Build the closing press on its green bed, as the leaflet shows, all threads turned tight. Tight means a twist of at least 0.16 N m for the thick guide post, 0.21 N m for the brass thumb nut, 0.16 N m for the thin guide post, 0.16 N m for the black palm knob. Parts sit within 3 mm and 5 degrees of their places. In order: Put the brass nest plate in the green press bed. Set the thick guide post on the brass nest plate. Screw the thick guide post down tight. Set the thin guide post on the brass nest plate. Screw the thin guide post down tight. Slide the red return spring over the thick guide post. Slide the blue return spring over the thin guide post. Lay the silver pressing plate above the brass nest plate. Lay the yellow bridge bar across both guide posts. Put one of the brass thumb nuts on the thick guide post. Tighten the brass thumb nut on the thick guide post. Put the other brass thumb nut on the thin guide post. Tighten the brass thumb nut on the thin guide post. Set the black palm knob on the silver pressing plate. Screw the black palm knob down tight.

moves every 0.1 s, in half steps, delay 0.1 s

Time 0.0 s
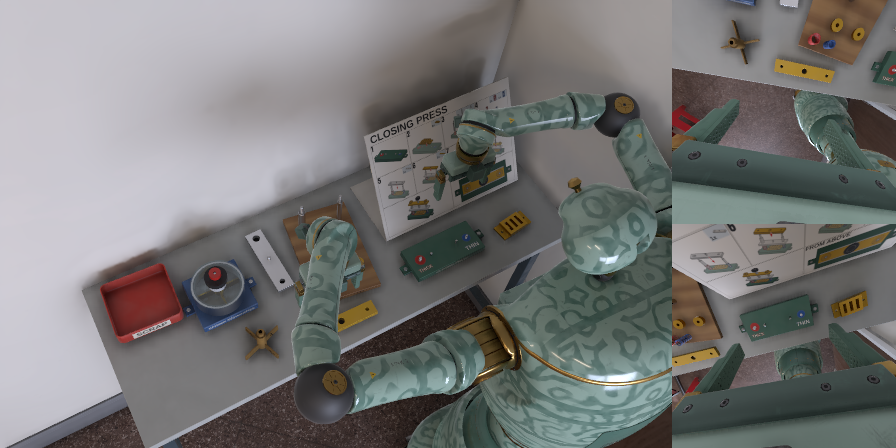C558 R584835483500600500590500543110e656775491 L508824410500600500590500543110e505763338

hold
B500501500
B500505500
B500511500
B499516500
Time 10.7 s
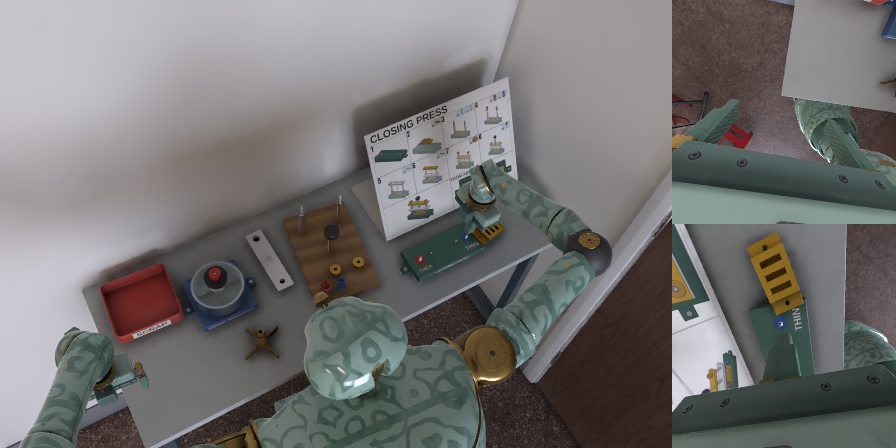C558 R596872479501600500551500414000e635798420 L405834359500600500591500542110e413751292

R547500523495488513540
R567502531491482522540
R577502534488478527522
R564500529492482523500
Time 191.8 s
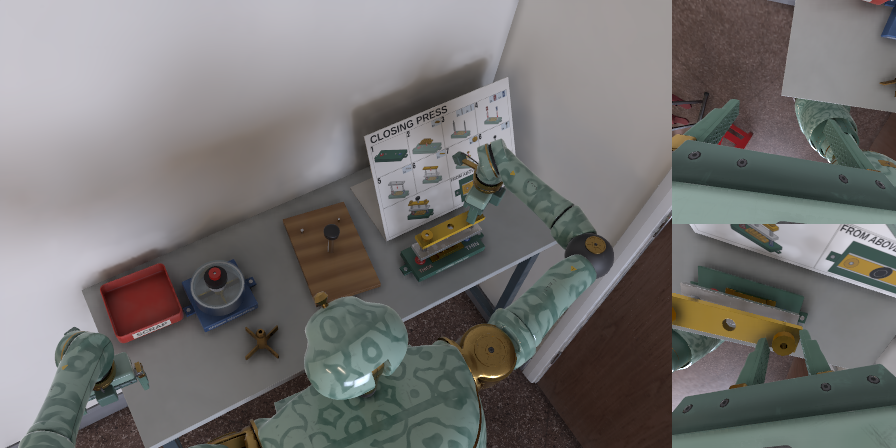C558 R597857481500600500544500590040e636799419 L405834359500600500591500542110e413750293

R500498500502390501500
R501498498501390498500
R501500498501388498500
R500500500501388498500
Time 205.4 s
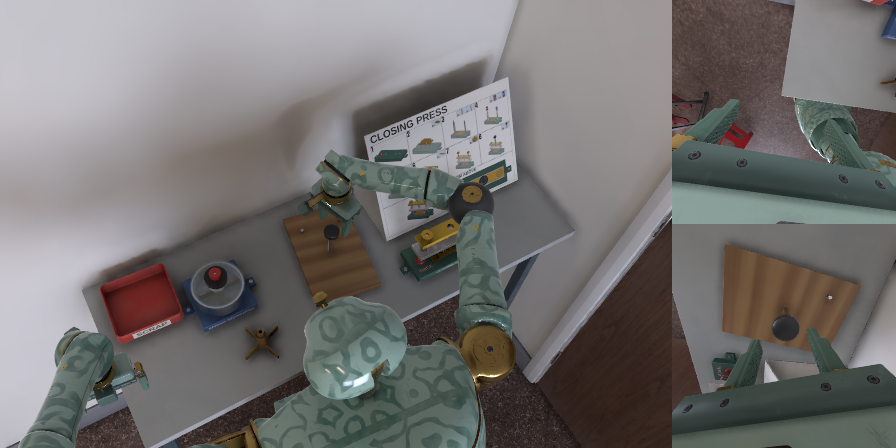C558 R511857470501600500425501566059e578793445 L405834359500600500591500542110e413750293

hold
hold
hold
R502518501499500502494
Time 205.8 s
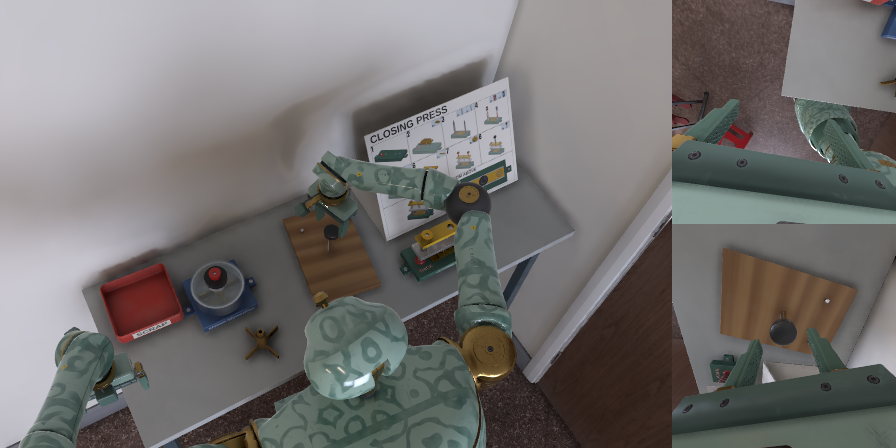C558 R510857470501600500425500566059e578793446 L405834359500600500591500542110e413750293

R503536499
R503544499
R503540499
R500530500
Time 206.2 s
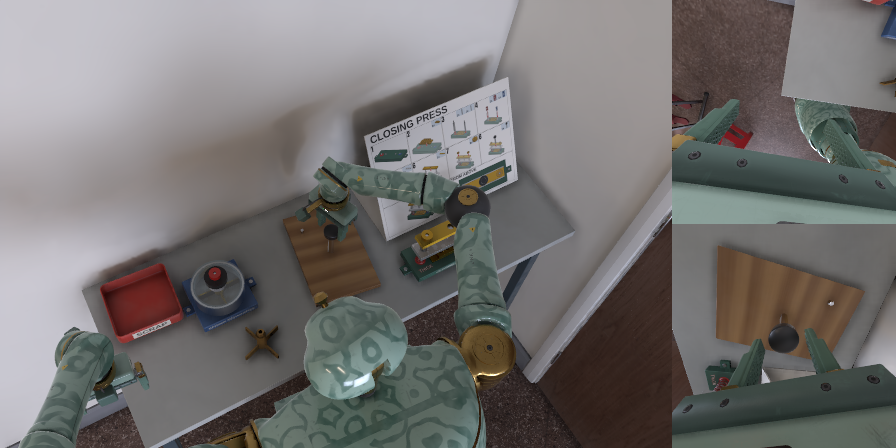C558 R510863470500600499425500566053e578797446 L405834359500600500591500542110e413750293

R500518500
hold
hold
hold
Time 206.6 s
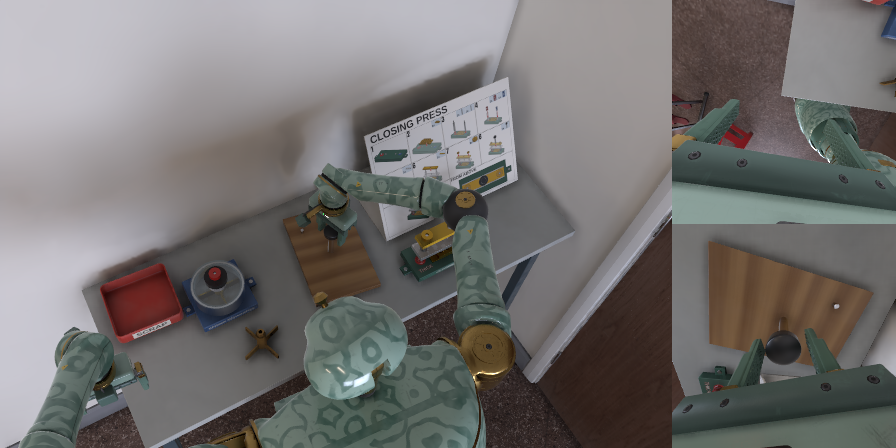C558 R510868470500600500425500566053e578800446 L405834359500600501591500542110e413750293

R501500498500498500460
R501500498500498500460
R500498500500500500461
hold
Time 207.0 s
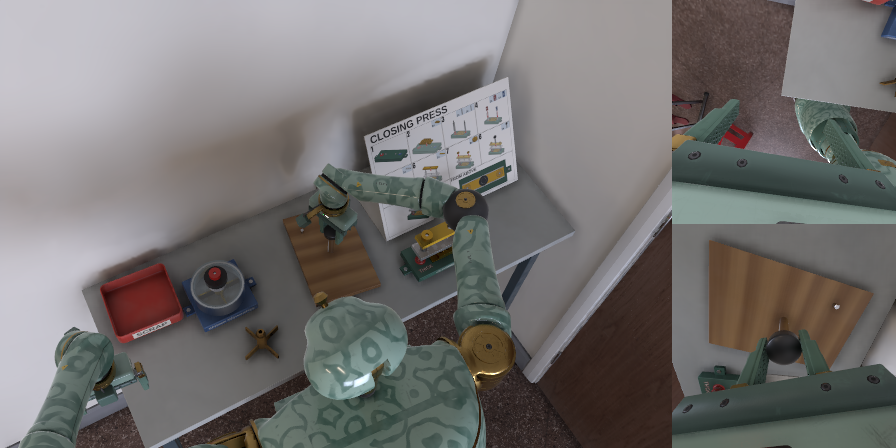C558 R510868470500600500424500565038e578800446 L405834359500600500591500542110e413750293

R501490498
R501472498500498500500
R515452501500484500500
R539436507500462500500
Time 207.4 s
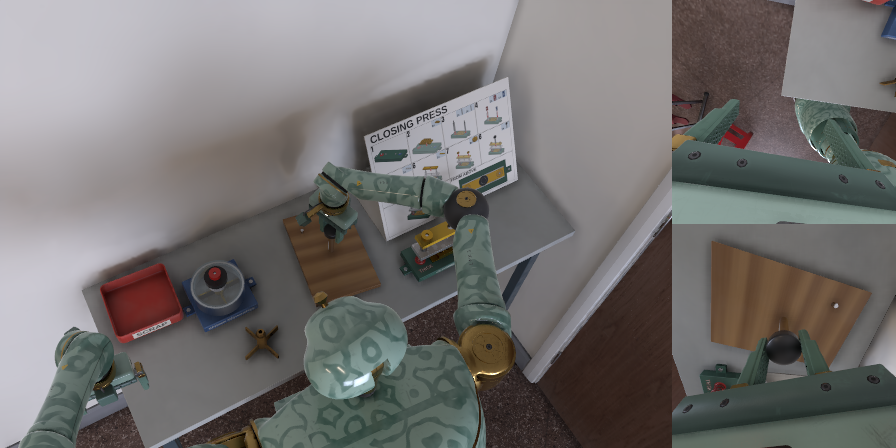C558 R510864470500600499423500563038e579797446 L405834359500600500591500542110e413750293

R563430513500440500500
R580432515500420500500
R586438516500410500500
R586442516501408498500
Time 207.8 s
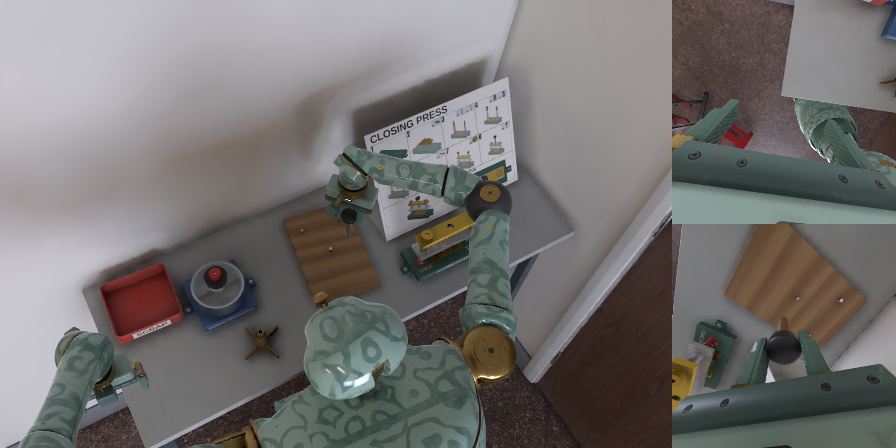C558 R525850473499600500402499518038e593787443 L405834359500600500591500542110e413750293

R586446514501406498500
R586452509499406497500
R588458506499406497500
R591464503500406500500
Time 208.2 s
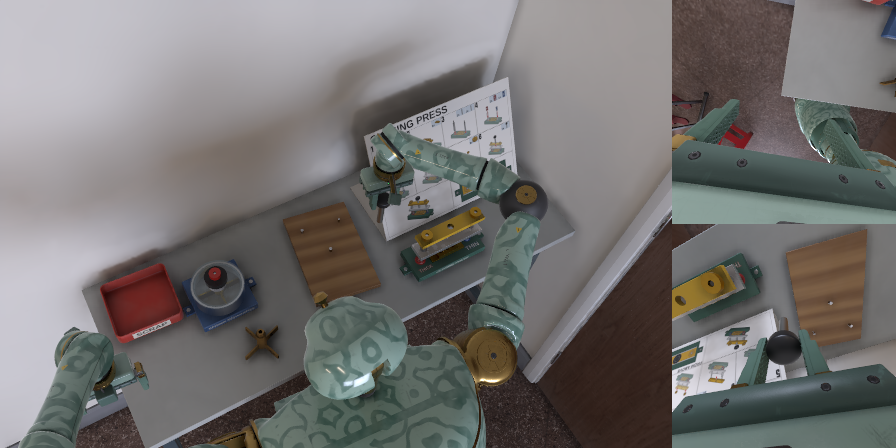C558 R541840476500600500410500457038e604782439 L405834359500600501591500542110e413750293

R596470499500406500500
R601478493501406498500
R604486487501410498500
R603496485499418497500
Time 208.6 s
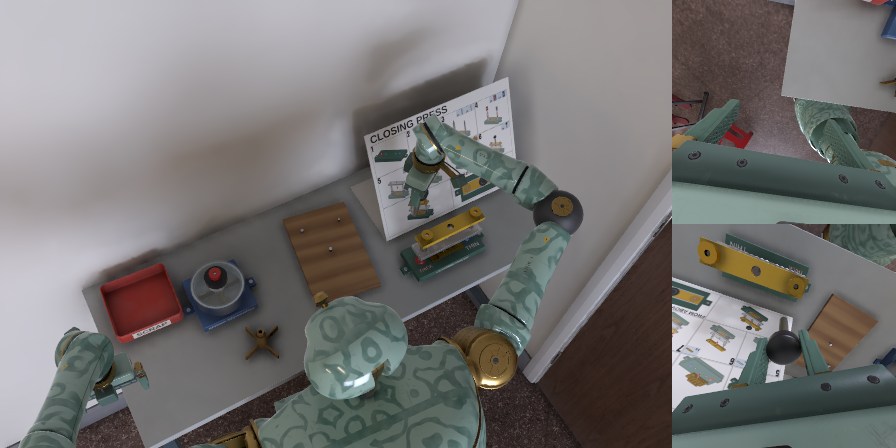C558 R562833476500600501460501408038e619780430 L405834359500600501591500542110e413750293

R586508482499436497500
R556518480498458499500
R530518486498476499500
hold
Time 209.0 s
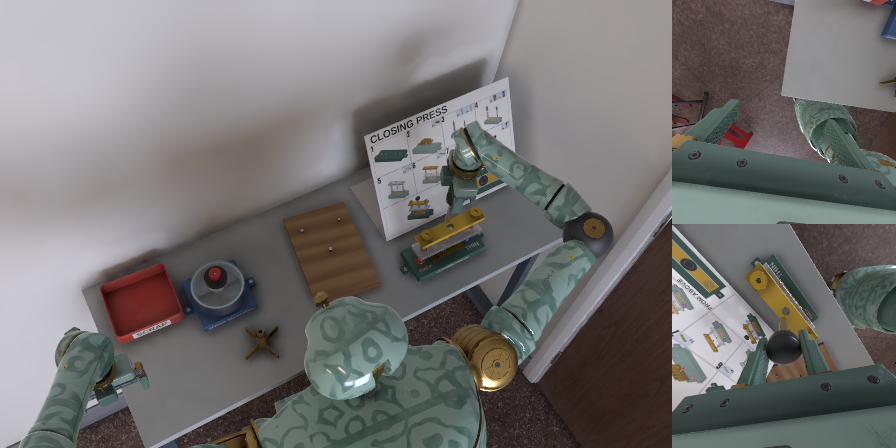C558 R581835473500600500510500400038e632785421 L405834359500600501591500542110e413750293

R501500498
hold
hold
R502508501
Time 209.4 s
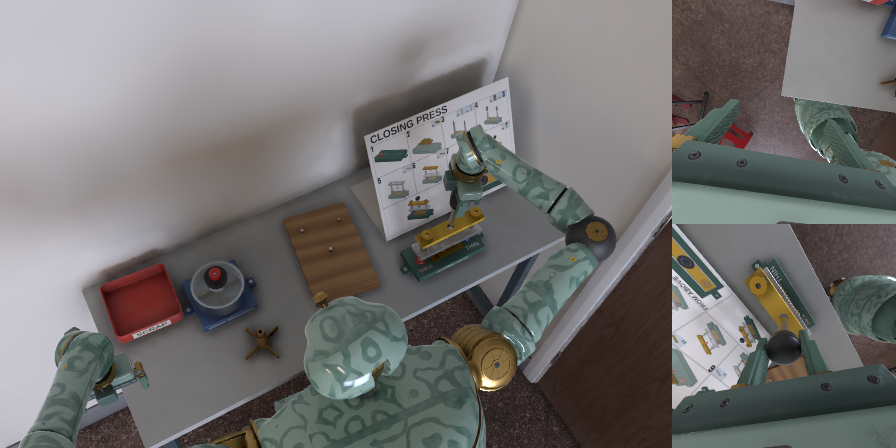C558 R582836472501600500512500401038e632785421 L405834359500600501591500542110e413750293

R502516501
R500514500
R501510498
R501508498
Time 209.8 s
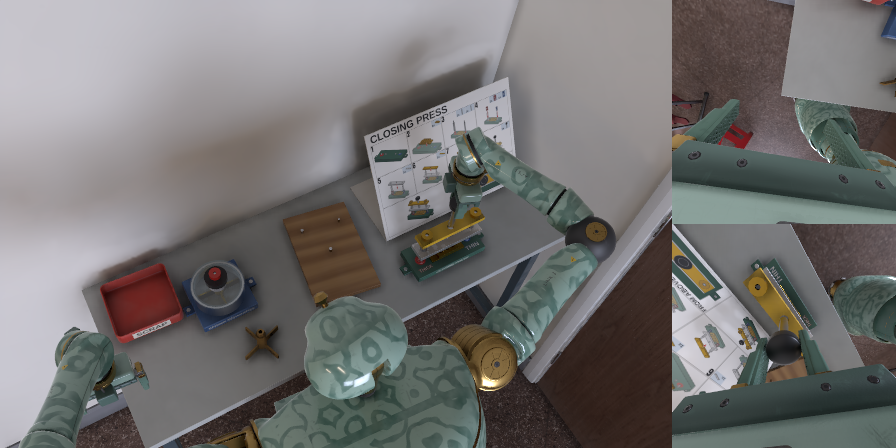C558 R582839473501600500512500401038e633786421 L405834359500600500591500542110e413750293

R501508498
hold
hold
hold
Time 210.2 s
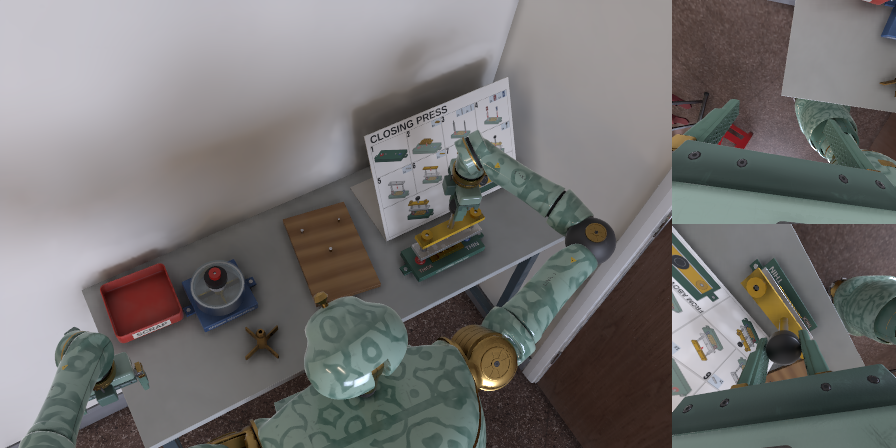C558 R582840472501600500512500401038e633787421 L405834359500600500591500542110e413750293

R500506500500466500500
R498514499500430500500
R499514497500412500500
R501510498500402500500
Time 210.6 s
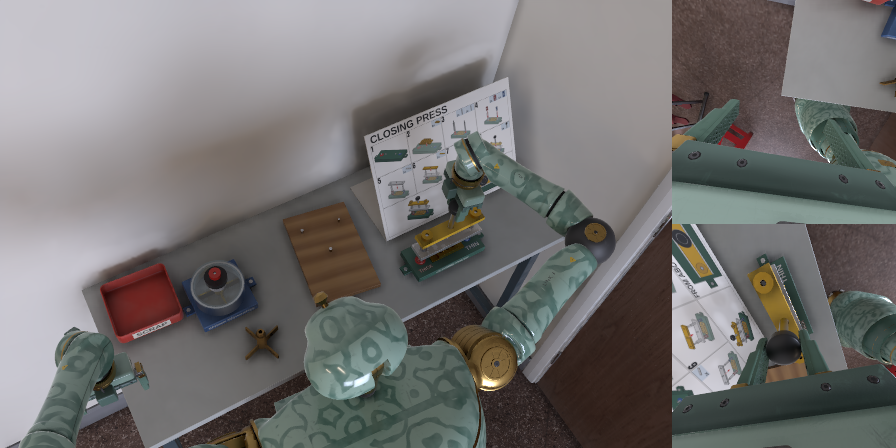C558 R582842472501600500545499411038e633787421 L405834359500600500591500542110e413750293

R503506499500398500500
R501506498501398498500
R500512500501402498500
R500516500500412500500
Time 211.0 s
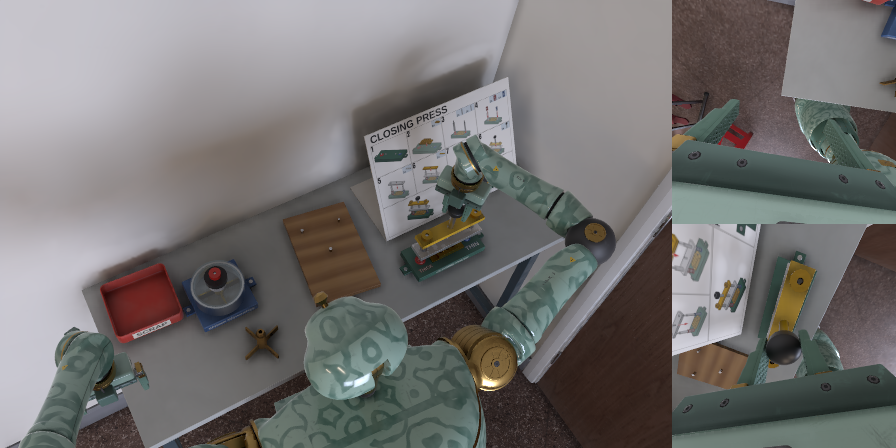C558 R582844472501600500591499459038e633787421 L405834359500600500591500542110e413750293

R501518498500446500500
R501520498500482500500
R500516500
R500510500
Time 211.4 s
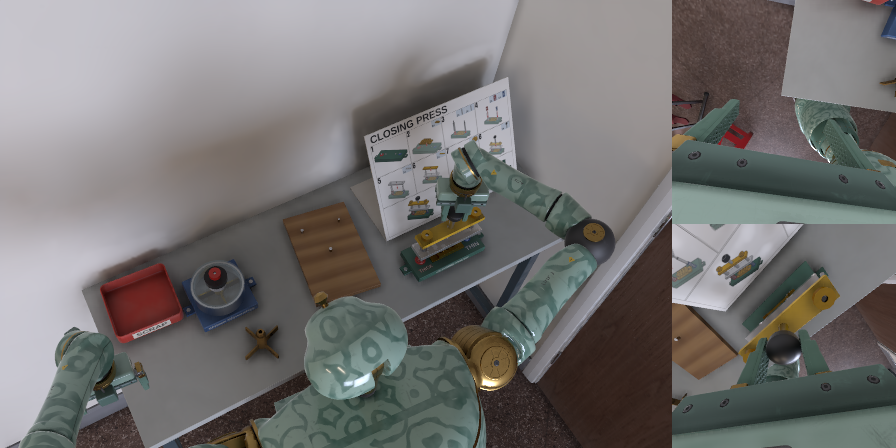C558 R582849472501600500600499500038e633788421 L405834359500600500591500542110e413750293

R501508498
R501506498
R500502500
hold
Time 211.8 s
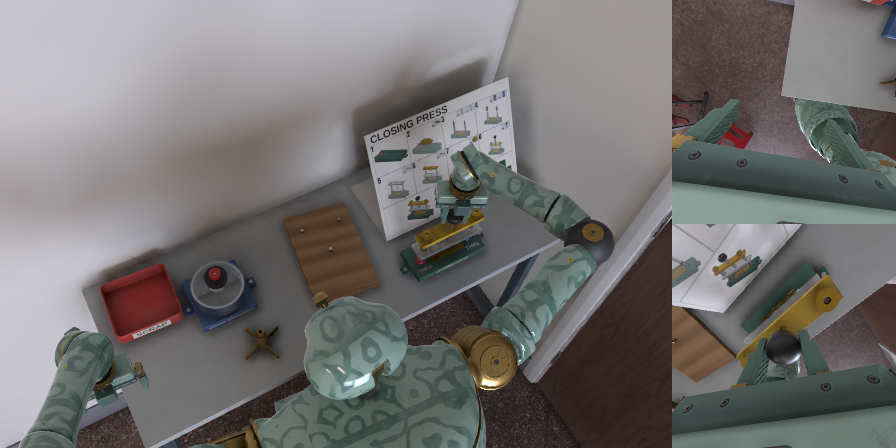C558 R582851472501600501600499500038e633789421 L405834359500600501591500542110e413750293

hold
R500502500500548500500
R500502500500598500500
R500502500499614502500
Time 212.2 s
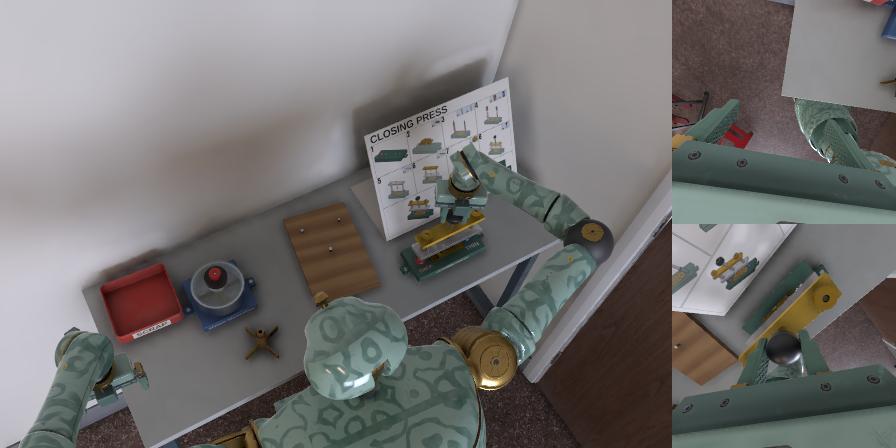C558 R582851472502600500599498485038e633789422 L405834359500600501591500542110e413750293

R500502500501616503500
R500502500502618501500
R500500500501618503500e502504496
R500500500501616503500
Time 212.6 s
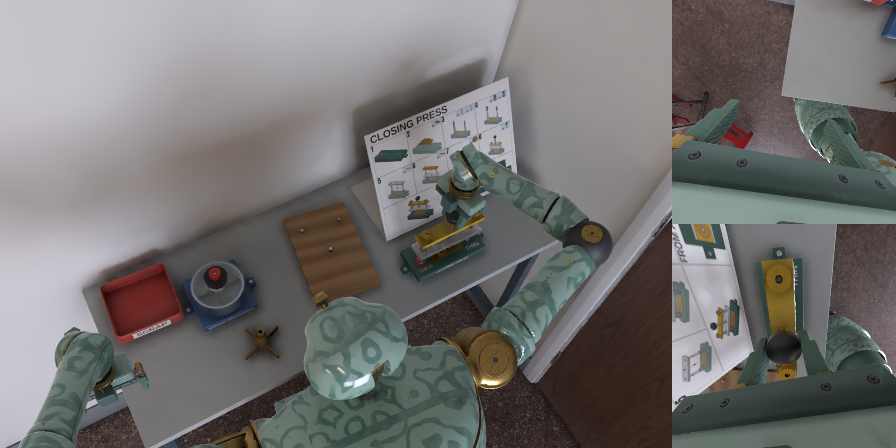C558 R582851472502600500542499409038e633791422 L405834359500600501591500542110e413750293

R500500500502616501500
R502500501502616501500
R501500503502616501500
R499502502502616501500e502504501
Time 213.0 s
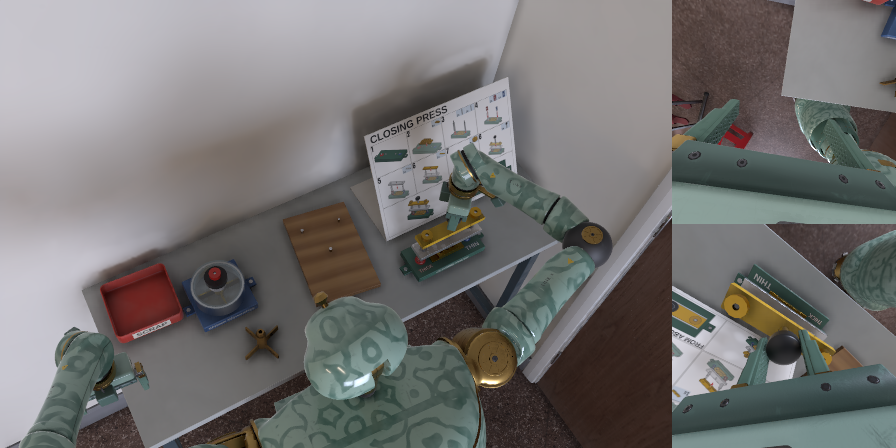C558 R582851472501600499456500410038e633793422 L405834359500600501591500542110e413750293

R502502501502616501500
R502500501502616501500
R502502501500616500500
R502502501500616500500
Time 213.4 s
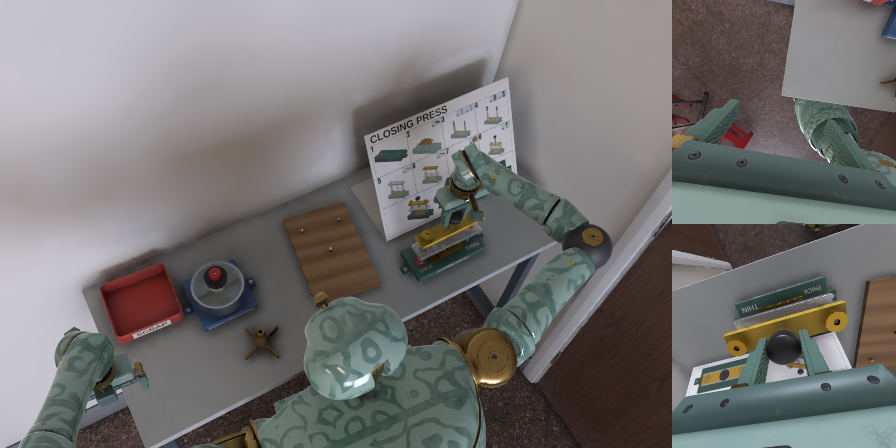C558 R582851472500600500403500477038e634794422 L405834359500600501591500542110e413750293

R501502498503616499500e503500499
R501502498501614498500
R500502500500614500500
R500500500500616500500
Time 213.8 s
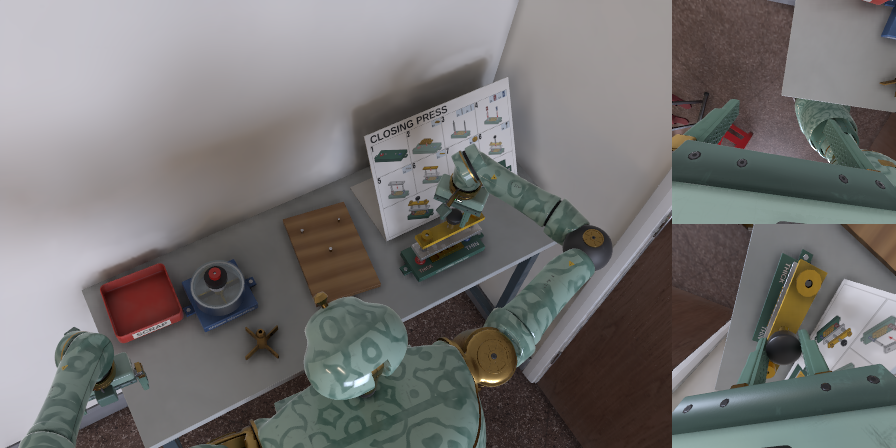C558 R582851472500600501414500551038e634794421 L405834359500600501591500542110e413750293

R501500498500616500500
R501500498500616500500
R501500498500616500500
R500500500500616500500e499498502
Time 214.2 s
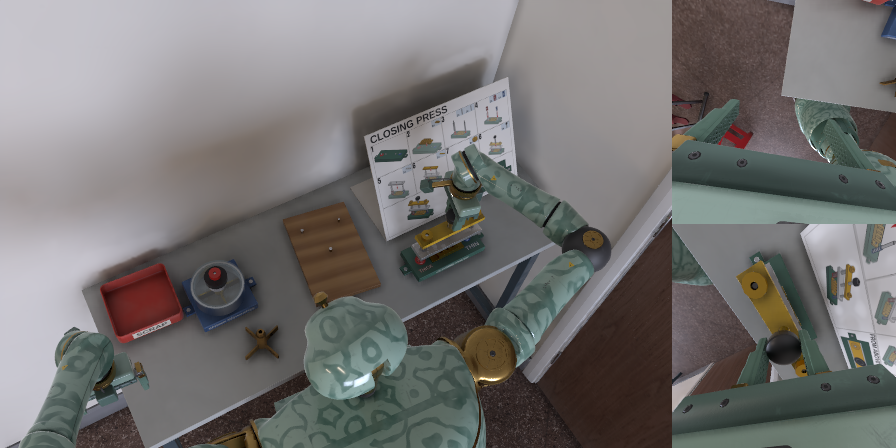C558 R582851472501600501497499600038e634796421 L405834359500600500591500542110e413750293

R500500500500616500500
R500500500500616500500
R500500500500608500500
R500500500502566501500
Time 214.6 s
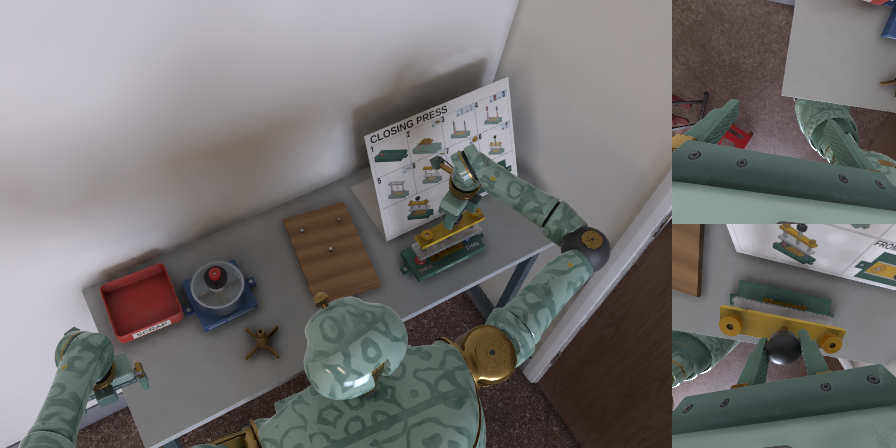C558 R582851472501600500575499566038e634797422 L405834359500600501591500542110e413750293

R500500500502522501500
hold
R500500500500500500500
hold
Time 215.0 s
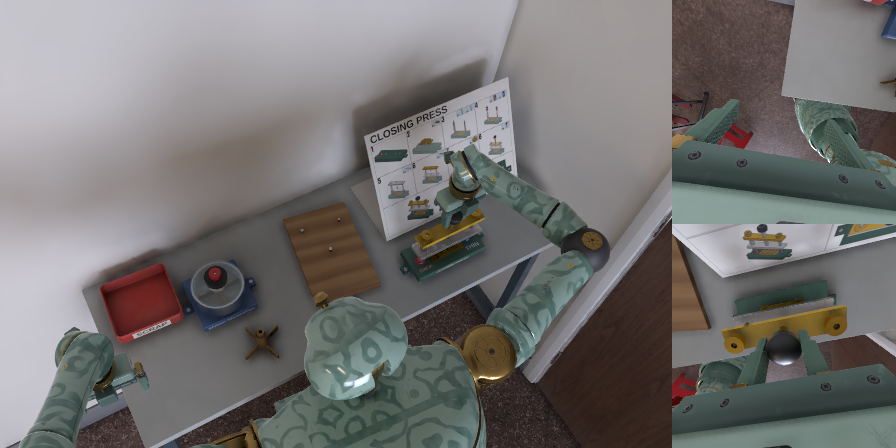C558 R582851472501600500586499551038e634797422 L405834359500600501591500542110e413750293

R500502500500500500513
hold
hold
hold
